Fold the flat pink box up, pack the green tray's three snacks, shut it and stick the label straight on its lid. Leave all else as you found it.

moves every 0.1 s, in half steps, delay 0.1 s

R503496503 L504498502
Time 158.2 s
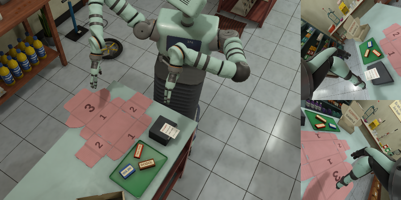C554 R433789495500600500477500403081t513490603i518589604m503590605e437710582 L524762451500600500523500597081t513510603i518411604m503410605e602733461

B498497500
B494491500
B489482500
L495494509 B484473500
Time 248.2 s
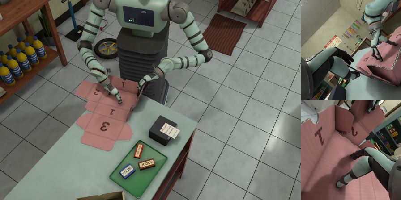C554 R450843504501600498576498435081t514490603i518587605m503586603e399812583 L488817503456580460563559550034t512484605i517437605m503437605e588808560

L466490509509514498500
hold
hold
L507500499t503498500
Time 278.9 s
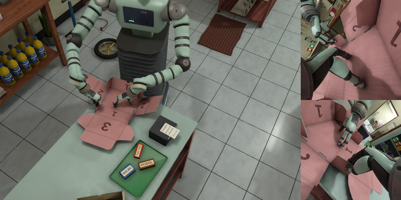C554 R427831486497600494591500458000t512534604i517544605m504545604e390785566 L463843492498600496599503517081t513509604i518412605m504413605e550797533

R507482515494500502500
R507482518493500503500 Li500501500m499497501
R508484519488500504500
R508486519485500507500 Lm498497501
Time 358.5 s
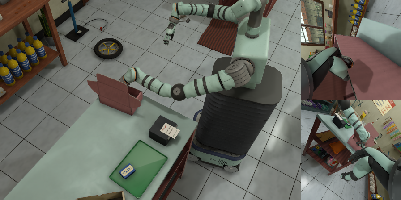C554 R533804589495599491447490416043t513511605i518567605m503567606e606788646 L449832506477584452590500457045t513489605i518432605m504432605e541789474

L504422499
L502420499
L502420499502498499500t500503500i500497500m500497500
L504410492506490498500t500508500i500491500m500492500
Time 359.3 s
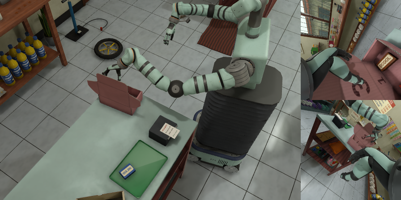C554 R533804589495600491447490416043t513511605i518567605m503567606e605788646 L450794503486590459596501471080t513507604i518414605m503415605e536776473

L505394483513480497500
L505394478513478497500t500501500
L507396471516478497500
L512408452516478497500
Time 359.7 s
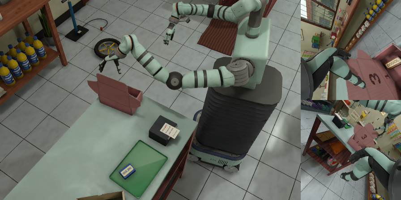C554 R533804589495600491447490416043t513511605i518567605m503567606e605788646 L451771498495595468599501487081t513510603i518412604m503412606e533763475

L516424431514480499500
L520450414512482498500
L523472401510484500500
L524488396508486501500
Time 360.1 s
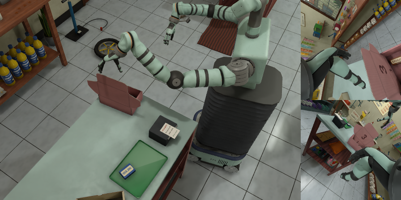C554 R533804589495599491447490416043t513511605i518567605m503567606e605788646 L455760477500598479600501503081t513510603i518412604m503412606e534759466

L525496395508488501500
L525498397507490502500
L525496397506488501500e521508437
L525496397507488499500
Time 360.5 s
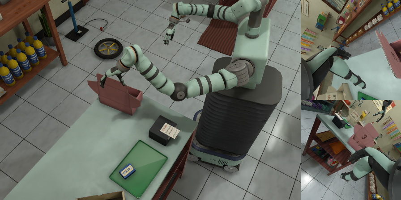C554 R533804589495600491447490416043t513511605i518567605m503567606e605788646 L460760457500599484599502510081t513510603i518412604m503412606e538763451

L526496399508488501500
L526496399508488501500
L525496397508488501500
L525496397507490502500
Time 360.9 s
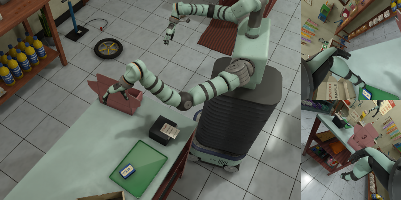C554 R533804589495600491447490416043t513511605i518567605m503567606e605788646 L465760434501600491598501519081t513510603i518412604m503412606e544763439

L525498397506490501500
L525498397506488501500
L526500399507486502500
L526516405510484502500
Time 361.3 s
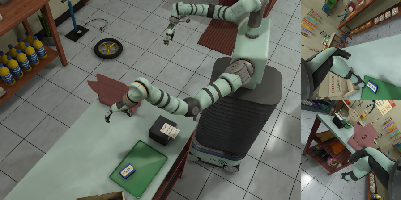C554 R533804589495600491447490416043t513511605i518567605m503567606e605788646 L470761411500600497596501528081t513510603i518412604m503412606e550761430

L524534411511484504500
L519560431509482505500
L514582450511480507500
L510592468511480507500
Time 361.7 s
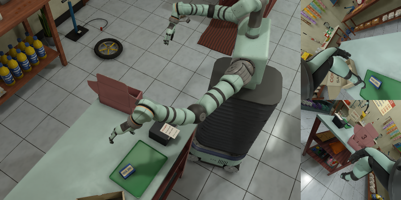C554 R533804589495600491447490416043t513511605i518567605m503567606e605788646 L473777394495600507590501543081t513510603i518412604m503412606e556767423

L509598482511480507500
L508600488511480507500
L508600488512482508500
L507600487512482508500
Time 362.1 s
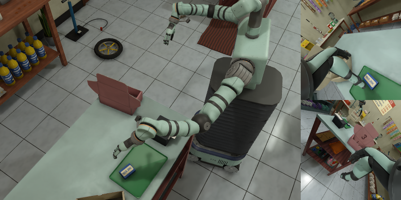C554 R533804589495600491447490416043t513511605i518567605m503567606e605788646 L474797391489598514584502554081t513510603i518412604m503412606e564781421

L506600488512480506500
L507600489512480506500
L507592489511482507500
L505554493
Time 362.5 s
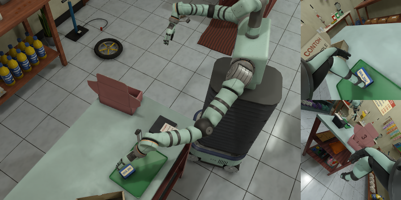C554 R533804589495600491447490416043t513511605i518567605m503567606e605788646 L475821388481596522574499567081t513510603i518412604m503412606e568791422

L504514499
hold
hold
hold
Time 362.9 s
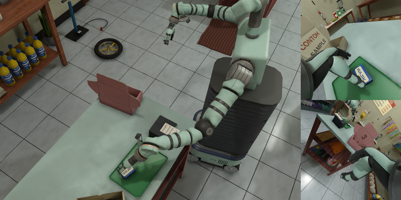C554 R533804589495600491447490416043t513511605i518567605m503567606e605788646 L475822388481596521574500567081t513510603i518412604m503412606e568792423

hold
L503496503
L501494504
hold
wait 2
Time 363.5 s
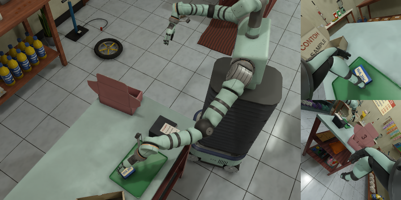C554 R533804589495600491447490416043t513511605i518567605m503567606e605788646 L475822388481596521574500567081t513510603i518412604m503412606e568792423

L501524502
L503554503
L503564503
L504560502
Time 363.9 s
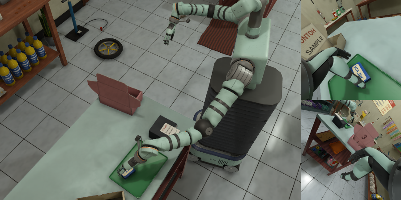C554 R533804589495600491447490416043t513511605i518567605m503567606e605788646 L475832389481596522575500567081t513510603i518412604m503412606e568795425

L504546502
L503530503t500496501i500501500m500502499
L501514502t500494501i500503501m500504500
L503502500m500504500
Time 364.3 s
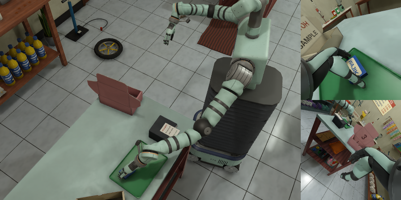C554 R533804589495600491447490416043t513511605i518567605m503567606e605788646 L475841389481596522575500567081t513507604i518413605m503414605e567796426

Li500507500m500505500
Lt500498500i500506500m500505500
Lt500498500i500505500m500505500
L501496502t500498500i500505500m500505500
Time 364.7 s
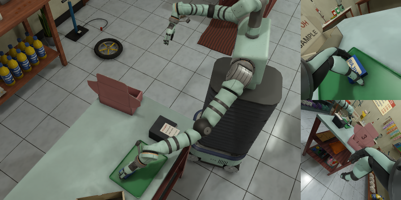C554 R533804589495600491447490416043t513511605i518567605m503567606e605788646 L475841389481596521575500567071t513503605i518420605m503419605e567796426

Li500506500m500505500
Lt500505499m500505500
Li500499500m500505500
Lt500494501i500502500m500501500
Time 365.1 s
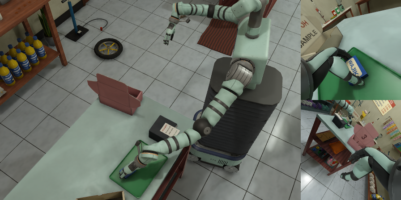C554 R533804589495600491447490416043t513511605i518567605m503567606e605788646 L474841389481596521575500567070t513507604i518424605m504425605e567796426

Lt500487502i500505501m500501500
Lt500483501i500509500m500502499
L504488502t500488501m500505500
L504450502i500509500
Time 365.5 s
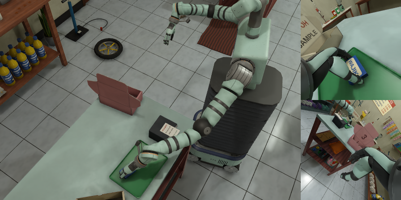C554 R533804589495600491447490416043t513511605i518567605m503567606e605788646 L475840389481596521575500567064t512501605i518425605m504424605e568796426

L503410507m500506500
L511408532
L519426559
L524454584501498502500
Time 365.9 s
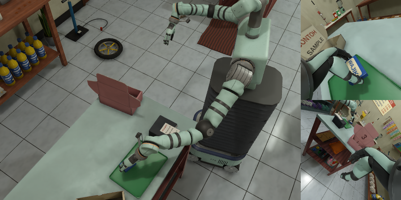C554 R533804589495600491447490416043t513511605i518567605m503567606e605788646 L476823395481596521574500567064t513502605i518425605m504425605e572797423

L528480601501496502500
L530490607502496499500
L530492607502496499500
L530492607502496499500
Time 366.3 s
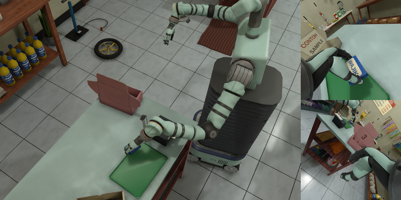C554 R533804589495600491447490416043t513511605i518567605m503567606e605788646 L482820417479596520572501570064t513502605i518425605m504425605e577807428

L530492607
L530490607502498499500
L528490608502496499500
L528492608502496499500
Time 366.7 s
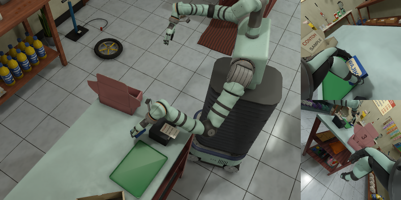C554 R533804589495600491447490416043t513511605i518567605m503567606e605788646 L488818440479596520570501572064t513502605i518425605m504425605e578815437

L529492605502496499500
L529490605
L528492608502498499500
L530492610502496499500
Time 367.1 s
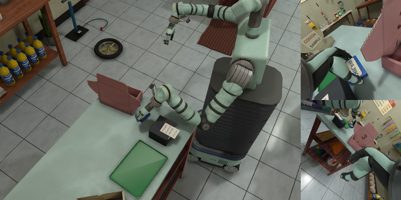C554 R533804589495600491447490416043t513511605i518567605m503567606e605788646 L494817464479596519568500574064t513502605i518425605m504425605e576821453

L528490608500496500500e491516587
L522490606500496500500e491508584
L511492602502494499500e485500587
L475494587502488499500e465482572
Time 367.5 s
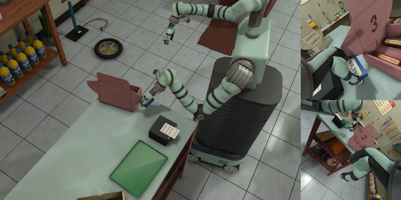C554 R533804589495600491447490416043t513511605i518567605m503567606e605788646 L498816487478596519564500577064t513502605i518425605m503425605e574824472

L435494568500484500500e441462551
L411496549500482500500e428448532
L401498534500482500500e425438522
L396496518501482502500e425430512
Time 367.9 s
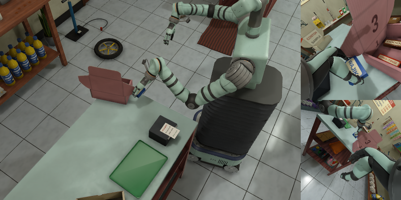C554 R533804589495600491447490416043t513511605i518567605m503567606e605788646 L480816499476596515553500585064t513502605i518425605m503425605e559813482

L400502507501482502500e430424505
L420532500501486502500
L446564497503490503500
L473588496
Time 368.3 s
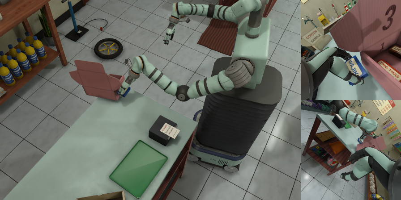C554 R533804589495600491447490416043t513511605i518567605m503567606e606788646 L462824501475596512543500590064t513502605i518425605m503425605e548801483

L493594495
L501572494
L503542495t501492501i499506500m500503500
L503518497t500497500i500502500m500501500
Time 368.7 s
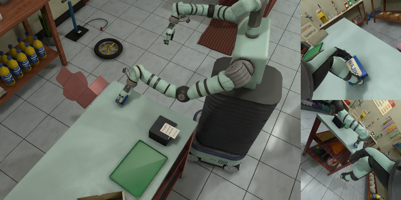C554 R533804589495600491447490416043t513511605i518567605m503567606e606788646 L461840501474596512543500590064t513502605i518425605m503425605e550803482

L503506497t500501500i500499500m500499500
Lt500501500i500499500
Lt500501500i500498500m500498500
L504496499t500501500i500498500m500497500
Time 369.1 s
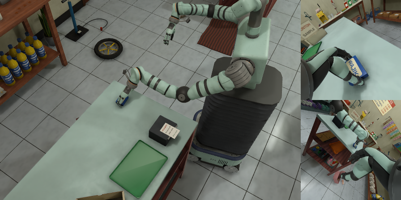C554 R533804589495600491447490416043t513511605i518567605m503567606e605788646 L461841501474596513543500590068t513504605i518424605m503423606e550803482

L506496501t500504499i500493500m500494500
L504496502i500492500m500493500
hold
Lt500500501
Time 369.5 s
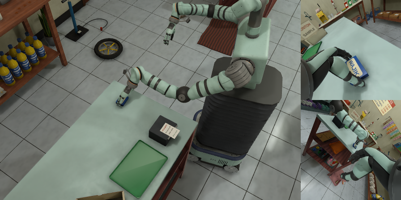C554 R533804589495599491447490416043t513511605i518567605m503567606e605788646 L461841501474596513543500590079t512508604i518415605m503416606e550803482

hold
Lt500498501
hold
L503498497
L505498496
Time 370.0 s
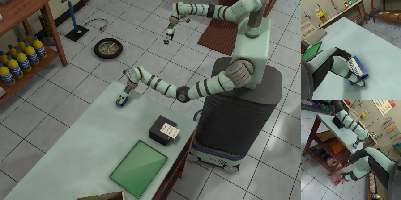C554 R533804589495599491447490416043t513511605i518567605m503567606e605788646 L461841501474596513543500590079t512506605i518415605m503416606e550803482

hold
hold
hold
L502464499
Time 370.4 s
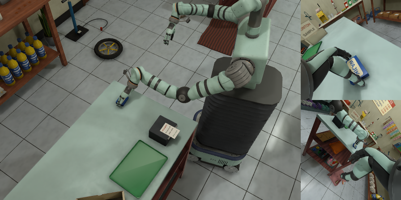C554 R533804589495600491447490416043t513511605i518567605m503567606e605788646 L461841501474596513543500590078t512506605i518415605m503416606e550804482

L502432499e487484500
L503422500e486482501
L503422500e486480509
L502422499
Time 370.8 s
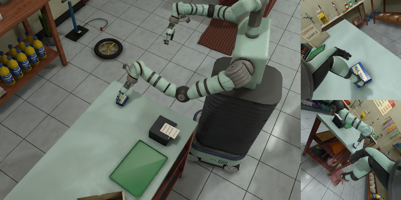C554 R533804589495600491447490416043t513511605i518567605m503567606e605788646 L461825501474596513543500590078t512506605i518415605m503416606e548801482

L504428492499502498500t500503499i500497499m500496499
L513456459496512498500t500509497i500492497m500491498
L521484421496522498500t500514493i500487493m500486494
L524496403497528497500t502517491i500484491m500486493e523530407
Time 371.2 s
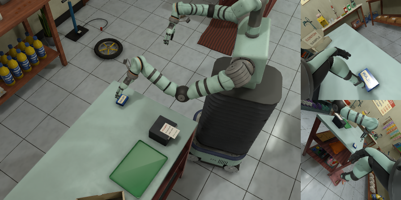C554 R533804589495599491447490416043t513511605i518567605m503567606e606788646 L464816492476596513551501586081t512513602i518408602m503407603e549803476

L526498402496530495500t500515490i500485490m500486491e524520403
L526498402495528497500t498509493m500490493e530512406
L526498405495528497500t499504496
L525498407496530495500
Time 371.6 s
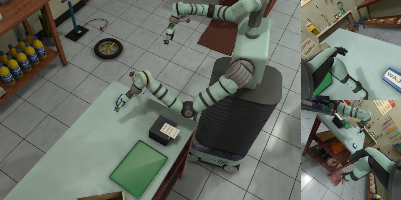C554 R533804589495600491447490416043t513511605i518567605m503567606e605788646 L469816470482597515569502572081t512527593i518393593m503393594e556806454

L527496406496528495500
L526496405496528498500
L524498406496528498500
L526498405496528495500
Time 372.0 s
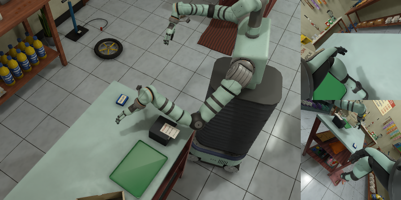C554 R533804589495599491447490416043t513511605i518567605m503567606e605788646 L475816449487598515584502555081t513528592i518393593m503393594e566804436

L527498406496528495500
L525498407495528497500
L528502408495528497500
L533514414497524497500
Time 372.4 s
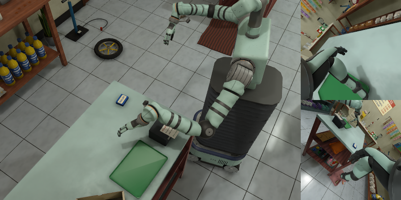C554 R533804589495600491447490416043t513511605i518567605m503567606e605788646 L481817428494599514594501535081t513528592i518393593m503393594e575800424

L538530423497518497500
L543550439497510500500
L544568456497504500500
L533580474
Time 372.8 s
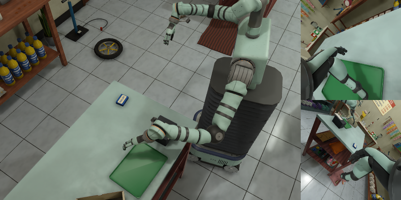C554 R533804589495600491447490416043t513511605i518567605m503567606e605788646 L489828414496599514597500526081t513528592i518393593m503393594e585802419

L520584489
L509570498
L503548503
L498520510
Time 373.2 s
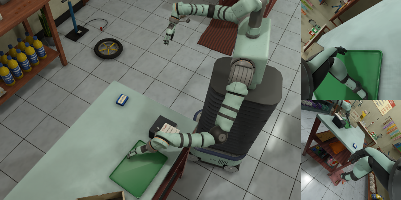C554 R533804589495600491447490416043t513511605i518567605m503567606e605788646 L492844412497599513597500526081t513528592i518393593m503393594e588808422

L493502516
L491498520
L491498520i501500500
hold
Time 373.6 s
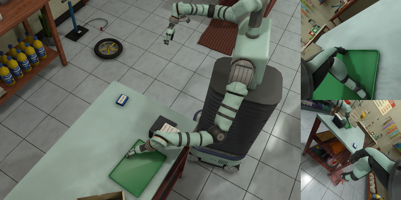C554 R533804589495600491447490416043t513511605i518567605m503567606e605788646 L489845416496599513596500526081t513528592i517393593m503391593e586808424

L499496506m500502501
Li502500500
hold
hold
Lm500502501
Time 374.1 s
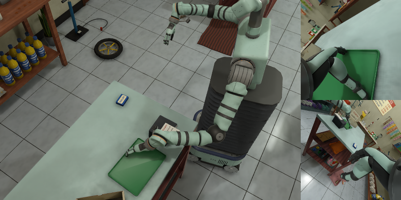C554 R533804589495600491447490416043t513511605i518567605m503567606e605788646 L489845417496599513597500526081t513528592i518394593m504392593e586808424

Li501499499
L501498502m500502502
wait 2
Lm500503501
L498498504
L475498520
L448498537m499502501
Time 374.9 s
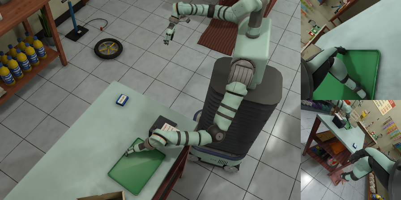C554 R533803589495600491447490416043t513511605i518567605m503567606e605788646 L487845418496599513596500526081t513528592i518394593m504393594e584808426

L434498546
L434498546i501498499
L437498546
L437498546
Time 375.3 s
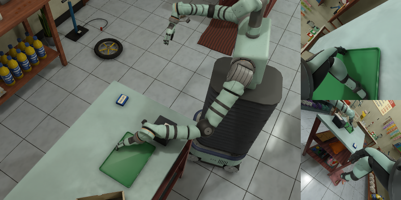C554 R533804589495600491447490416043t513511605i518567605m503567606e605788646 L472845428496599513596500527081t513528592i517393592m503393593e569806434

L436498544
L437498546
L442498549
L454498555
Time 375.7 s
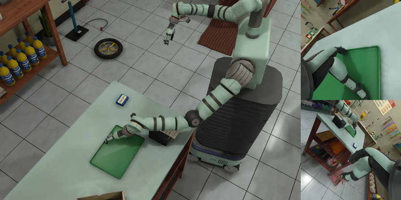C554 R533804589495600491447490416043t513511605i518567605m503567606e605788646 L457845438497599513596500526081t513528592i517393592m503393593e555799444

L486498563i502500500m501502502
L521498568
L543498568
L548498569
